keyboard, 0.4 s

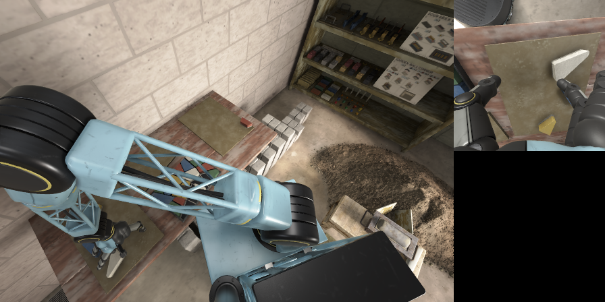R -442 915 96, -3 100 -3, -77 -4 -64, 115, tips 0 -70 176, 30 124 157, 0 68 178, -30 124 157. Base. Camera 1024, 0 85 52, 100 0 0

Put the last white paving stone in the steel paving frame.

> a50 f12 s76 i1 q21 l1
